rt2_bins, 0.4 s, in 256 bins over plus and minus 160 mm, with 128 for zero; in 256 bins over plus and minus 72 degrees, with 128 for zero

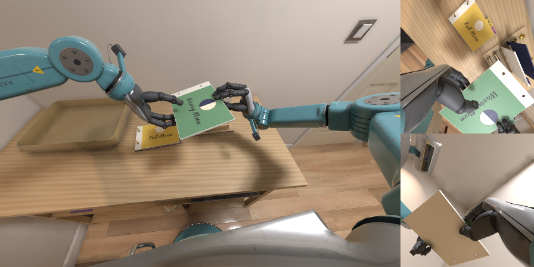R 462 -133 295, 10 99 8, 1 -8 100, 0, tips 16 39 124, 22 54 125, 4 54 126. L 451 -6 281, 6 -95 -32, 9 -31 94, 35, tips 15 -22 125, 21 -71 125, 4 -72 125. Base. Head -11 52. Camera 145 -15 548, 61 -12 -79, -20 -98 0

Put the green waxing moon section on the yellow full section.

0 128 128 128 128 128 128 255 128 128 128 128 128 128 128 128 128 128 127 128 128 128 128 162 128 128 128 128 128 128 128 128 128 128 128 128 128 128
